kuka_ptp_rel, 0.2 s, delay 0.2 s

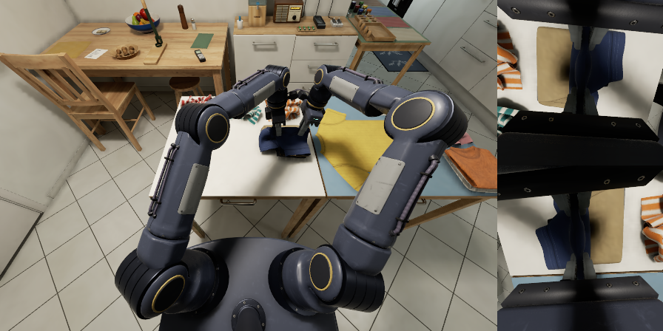R joints 9 43 16 67 -22 76 -79, 571 -214 906, -7 17 -98, 100 0 -7, 10. L joints -30 68 4 40 -11 81 -55, 571 -124 905, -6 -17 -98, -100 1 6, 11. Torso joints 440. Base. Head 0 56. Camera 45 -1 1442, 56 0 -83, 0 -100 0

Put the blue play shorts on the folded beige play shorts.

R: PTP_REL {A1 0.07, A2 1.79, A3 -0.04, A4 -1.89, A5 -0.27, A6 -0.94, A7 -0.67}
R: GRIP(5.2)
L: PTP_REL {A1 0.43, A2 1.75, A3 -0.21, A4 -2.23, A5 -0.41, A6 -0.45, A7 -0.86}
L: GRIP(5.8)
